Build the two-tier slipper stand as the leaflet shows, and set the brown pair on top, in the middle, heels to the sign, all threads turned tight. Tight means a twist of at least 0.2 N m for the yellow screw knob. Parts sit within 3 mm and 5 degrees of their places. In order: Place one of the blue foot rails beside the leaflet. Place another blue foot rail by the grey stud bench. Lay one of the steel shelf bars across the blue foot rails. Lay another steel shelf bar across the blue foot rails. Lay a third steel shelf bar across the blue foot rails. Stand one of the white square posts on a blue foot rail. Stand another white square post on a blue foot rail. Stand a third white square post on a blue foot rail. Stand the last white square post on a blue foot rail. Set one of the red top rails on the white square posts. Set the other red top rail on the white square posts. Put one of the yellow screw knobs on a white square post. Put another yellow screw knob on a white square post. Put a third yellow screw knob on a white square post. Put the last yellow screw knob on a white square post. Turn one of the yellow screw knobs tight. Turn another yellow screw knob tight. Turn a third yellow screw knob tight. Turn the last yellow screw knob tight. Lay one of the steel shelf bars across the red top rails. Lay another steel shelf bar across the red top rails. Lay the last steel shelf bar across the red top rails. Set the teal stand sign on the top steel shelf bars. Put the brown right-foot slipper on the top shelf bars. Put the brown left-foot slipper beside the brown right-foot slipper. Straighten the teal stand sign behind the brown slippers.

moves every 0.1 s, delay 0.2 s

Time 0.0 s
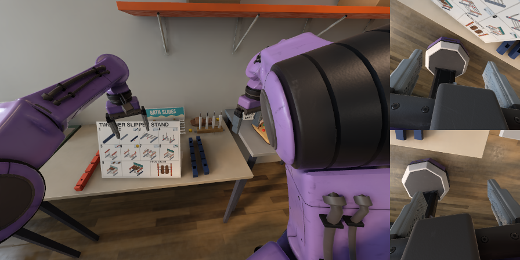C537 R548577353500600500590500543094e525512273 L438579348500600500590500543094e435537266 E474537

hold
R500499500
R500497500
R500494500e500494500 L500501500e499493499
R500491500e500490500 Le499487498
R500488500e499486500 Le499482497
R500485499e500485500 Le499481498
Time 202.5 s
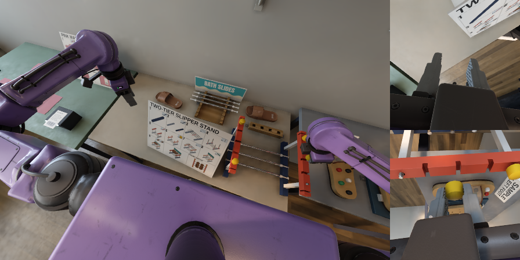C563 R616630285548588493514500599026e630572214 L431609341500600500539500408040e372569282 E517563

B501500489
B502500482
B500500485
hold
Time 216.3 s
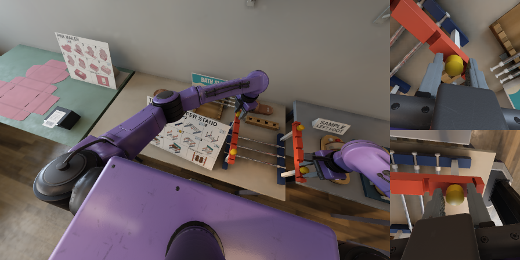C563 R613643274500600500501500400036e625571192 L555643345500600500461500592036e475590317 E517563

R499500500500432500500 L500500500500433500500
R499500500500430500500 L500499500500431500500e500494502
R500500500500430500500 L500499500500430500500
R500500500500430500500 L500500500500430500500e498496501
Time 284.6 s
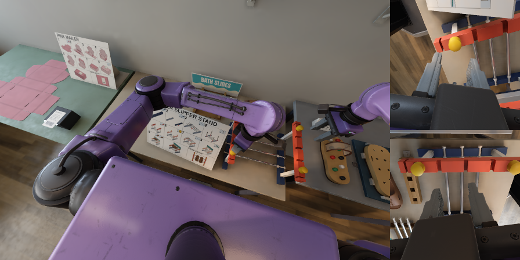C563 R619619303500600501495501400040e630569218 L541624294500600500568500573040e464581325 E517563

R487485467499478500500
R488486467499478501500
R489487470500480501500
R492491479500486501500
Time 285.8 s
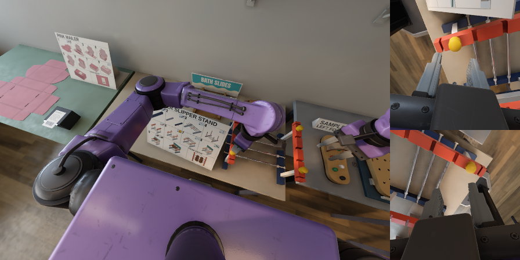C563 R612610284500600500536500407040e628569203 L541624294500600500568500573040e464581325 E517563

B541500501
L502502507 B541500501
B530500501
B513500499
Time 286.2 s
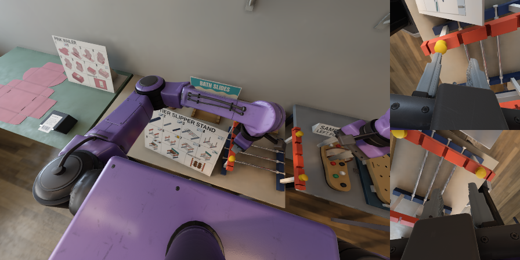C563 R612610284500600500536500407040e629569205 L541624294500600500568500573040e464581327 E517563

B501500491
B498500476
L499498493501501500500 B499500458
R502501501 B500500445
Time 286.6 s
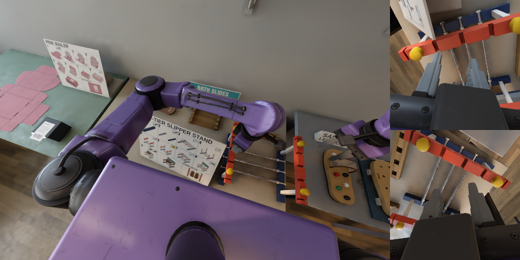C563 R612610284500600500536500407040e628569200 L541624293500600500568500573040e465581324 E517563

B500500436
B500500431
B500500429
R499498495 B500500431
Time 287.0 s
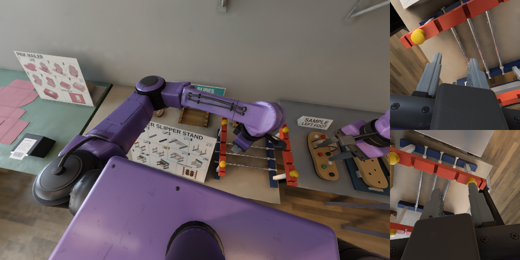C563 R612611284500600500536500407040e627569198 L541625293500600500569500573040e466581324 E517563

B500500438
B500500449
B500500463
R498500502 B500500478
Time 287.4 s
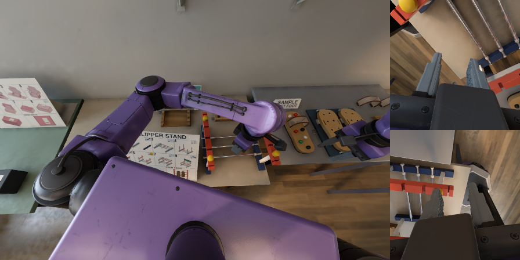C563 R613610284500600500536500407040e628569203 L541624294500600500569500573040e464581325 E517563

R498499501
R498499501 L498499500
hold
hold
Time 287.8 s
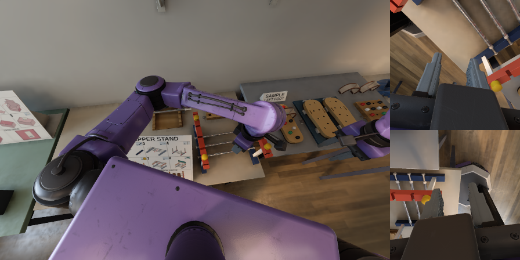C563 R612610284500600500536500407040e628569203 L541624294500600500569500573040e464581325 E517563

hold
hold
hold
hold
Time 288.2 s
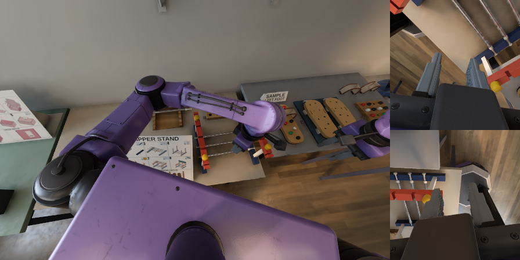C563 R612610284500600500536500407040e628569203 L541624294500600500569500573040e464581325 E517563

hold
L493499510501498499484
L485498521502495498500
L475496535503491497500
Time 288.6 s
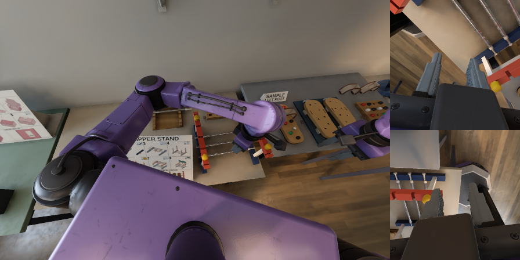C563 R612610284500600500536500407040e628569203 L541624294500600500569499573032e463581325 E517563

L467496546504488496500e455501509
L462497554505486496500e449503507
L459499557506486496500e446504504
L459501558507486497500e446504501
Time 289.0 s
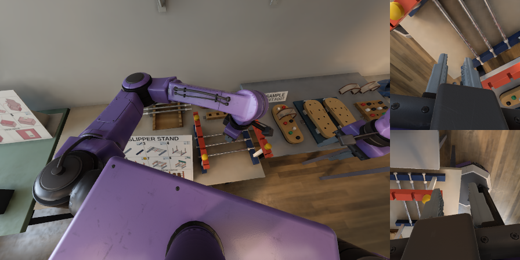C563 R612610284500600500536500407040e628569203 L531623309504600505559493581024e449581328 E517563

L459502558507486497500e449505497
L459504558507485497500e452506494
L458507558507485497500e455508491
L458511558507485498500e458509489
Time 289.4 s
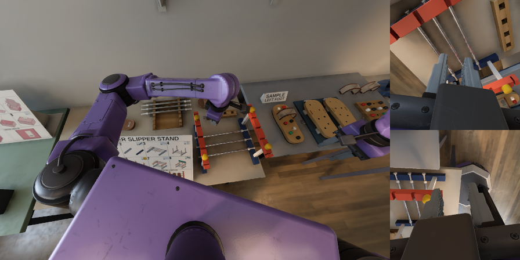C563 R612610284500600500536500407040e628569203 L517623329507599514544484589024e430583328 E517563

L458513557507485498500e464509488
L459517556507485498500e467510487
L460521555508485498500e472510487
L461527554508485499500e476512487
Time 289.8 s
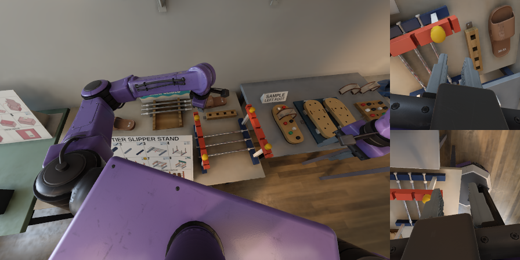C563 R613610284500600500536500407040e628569203 L503628348507597523527476593024e417586324 E517563

L462532551508486499500e480513487
L465540547508486499500e485515488
L469546542508486500500e490517489
L475554535508485500500e497519491
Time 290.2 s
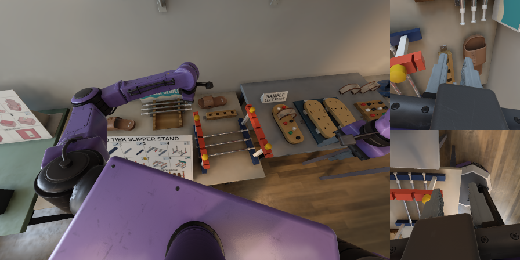C563 R613610284500600500536500407040e628569203 L490638366504595532510468594024e409591319 E517563

L481558527508486500500e502520493
L488557517507487500500e506521494
L493549509506490500500e508520495
L497532503504493500500
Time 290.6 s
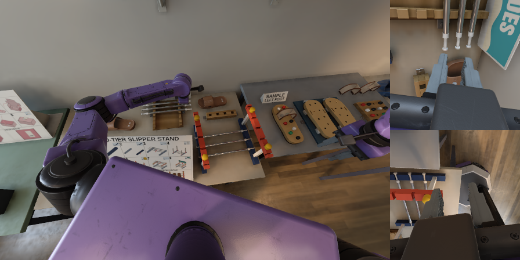C563 R612610284500600500536500407040e628569203 L482657377497592540494460591024e409597317 E517563

L500516500
hold
hold
hold
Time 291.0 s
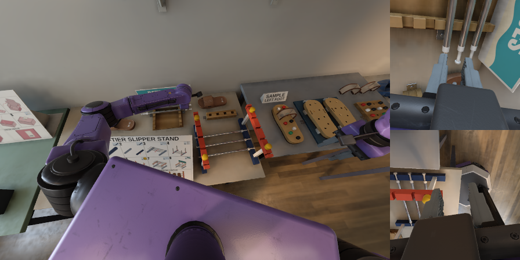C563 R612610284500600500536500407040e628569203 L481665378495590543489457589024e411601316 E517563

L487502498
L473505495
L458509493
L450512492e463491480
L446516493e464491478
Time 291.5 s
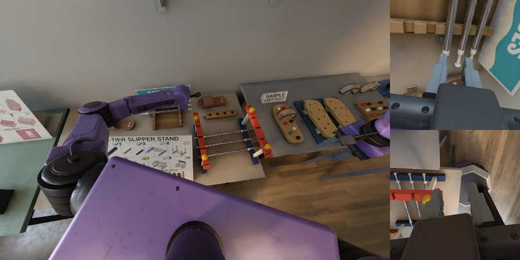C563 R612610284500600500536500407040e628569203 L474666376495590543489457589024e404599313 E517563

L447519495e468492478
L455525500e478492485
L465530505e490489496
L478531509e501490506
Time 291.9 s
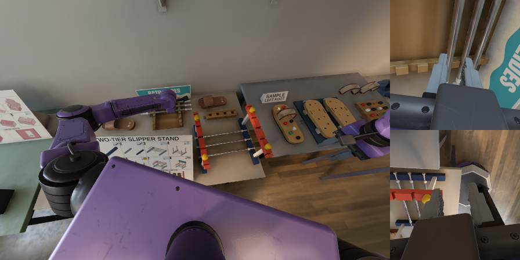C563 R613610284500600500536500407040e629569203 L458672375495590543489457589024e394596306 E517563

L489526510e508492511
L496517507e508496509
hold
hold
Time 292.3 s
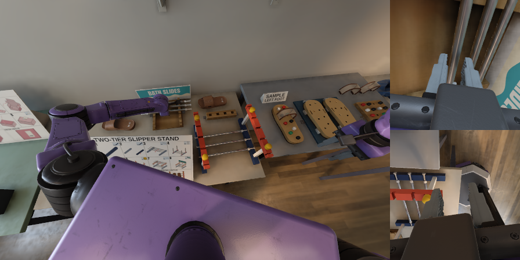C563 R613610284500600500536500407040e628569203 L451682377495590543489457589024e395593309 E517563

hold
hold
hold
L500500500500500500476
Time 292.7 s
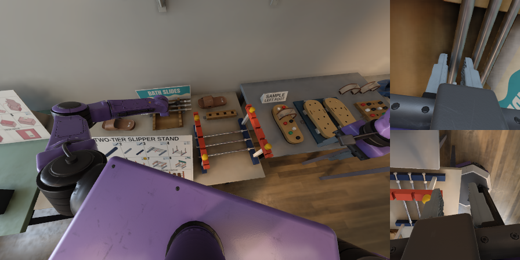C563 R613610284500600500536500407040e628569203 L451683378495590543489457589024e395593309 E517563

hold
hold
hold
L500493500
L501482500
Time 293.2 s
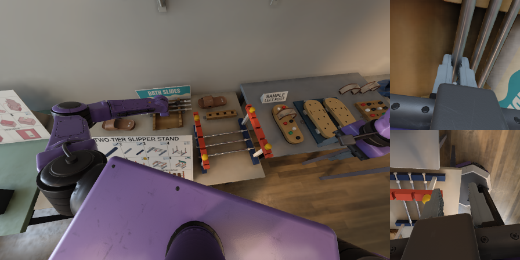C563 R613610284500600500536500407040e628569203 L451683378495590543489457589013e395593309 E517563

L504467497
L508453492499500500500
L515444486498499500500
L523441479497499500500e493484499
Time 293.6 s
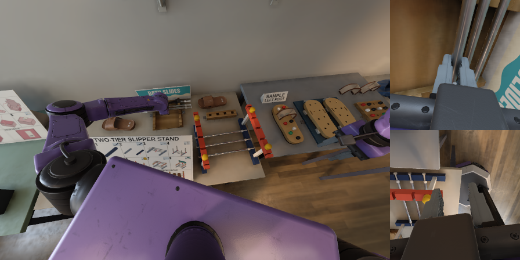C563 R613610284500600500536500407040e628569203 L452674377495590543489457589013e393589308 E517563

L530444473496499500500
L534448469496500500500
L538451466496500500500
L541455463495499499500
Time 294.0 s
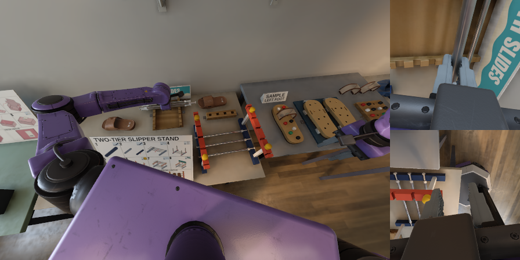C563 R613610284500600500536500407040e628569203 L461654369495592540488460591013e391584309 E517563

L543458461495499499500e519493517
L545462459494499499500e524494520
L546465458494499500500e528494522
L547469456494499500500
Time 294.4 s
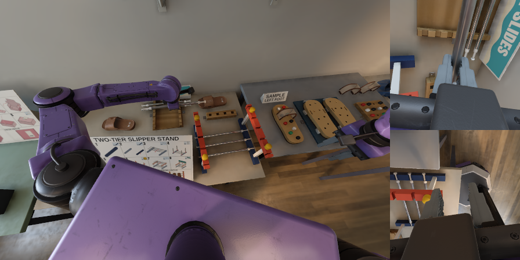C563 R612610284500600500536500407040e628569203 L477638354496594534486466593013e397581314 E517563

L549474455494499499500
L551479453494499499500
L551489453494499499500e550492522
L550502454494500499500
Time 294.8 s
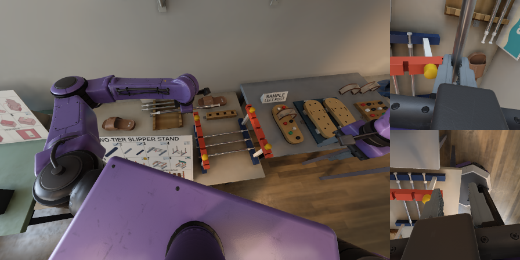C563 R612610284500600500536500407040e628569203 L491630341496596528485472595013e410577322 E517563

L542517461495500499500
L529529473496500499500
L516529485
L506520493
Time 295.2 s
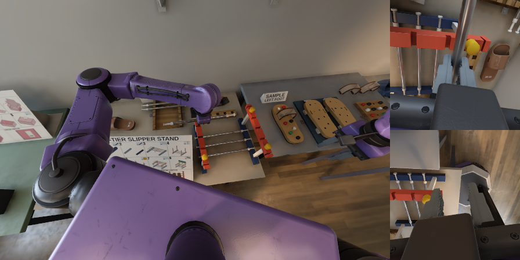C563 R612610284500600500536500407040e628569203 L506634327496597522484477596013e425577328 E517563

hold
hold
L500500500
hold
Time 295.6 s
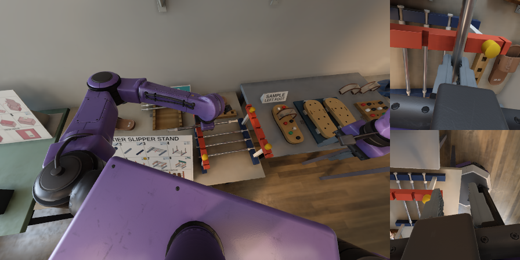C563 R613610284500600500536500407040e629569203 L508639325497598521484478596013e427580328 E517563

L503500500
L517500498e518505502
L534501495
L551502492
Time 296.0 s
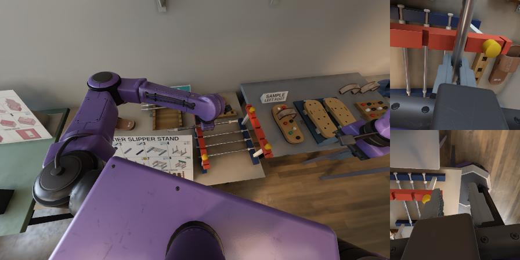C563 R613610284500600500536500407040e629569203 L509639325497598521484478596013e429580328 E517563

L561503491e562502500
L565504491e564505495
L562506491e561509490
L548511493
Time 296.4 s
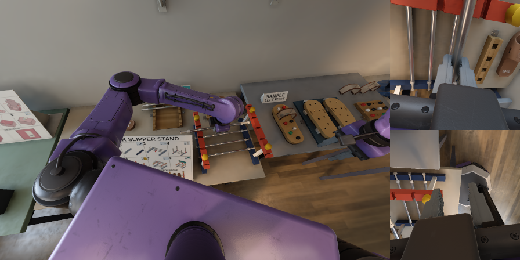C563 R612610284500600500536500407040e628569203 L531640322496598521484478596013e448581328 E517563

L531515495
L516517497
L506516499
L501510500
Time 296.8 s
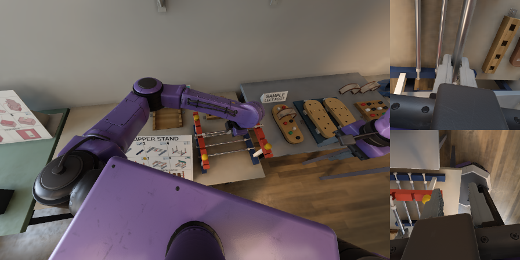C563 R612610284500600500536500407040e628569203 L541644321496598521484478596013e461585325 E517563

L500505500
hold
hold
hold
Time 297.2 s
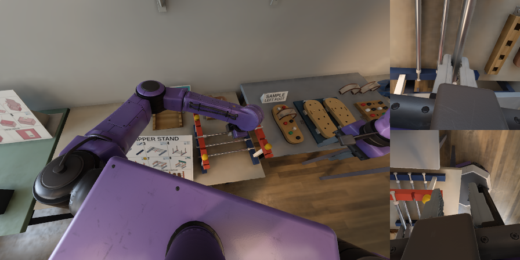C563 R612610284500600500536500407040e628569203 L542647321497598522484478596013e461586325 E517563

L500503500
L500506500
hold
hold
hold
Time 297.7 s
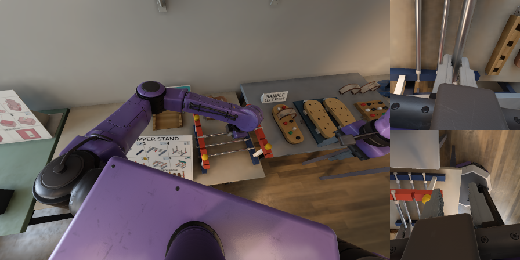C563 R612610284500600500536500407040e628569203 L542649321497598521484478596013e461587324 E517563

hold
L499500500500500500513
hold
hold
L500500500
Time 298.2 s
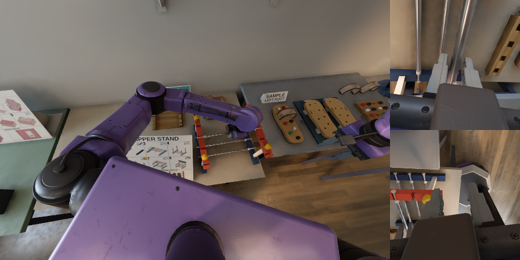C563 R612610284500600500536500407040e628569203 L542649321497598521484478596026e461587324 E517563

L500494498
L500484496500498500500e502494501
L498474496500494500500
L494468497499487500500
L488468501499481500500
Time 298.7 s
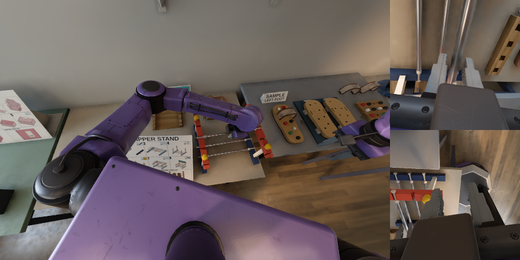C563 R612610284500600500536500407040e628569203 L542646320496598522483478596026e462585325 E517563

L482473507498477500500
L476479512498476500500e481480507
L472484516498476499500e476484507
L470489518498476499500e475489506
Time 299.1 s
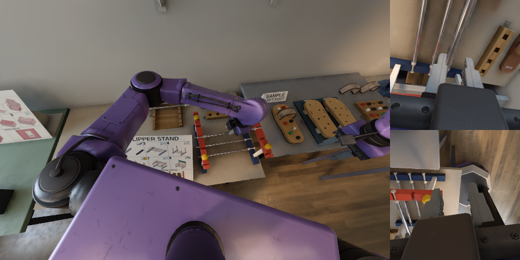C563 R612610284500600500536500407040e628569203 L536635322492598518459480589026e458576327 E517563

L469492519499476499500e474490505
L469496519499476500500
L470497519499476499500
L470499520498476499500
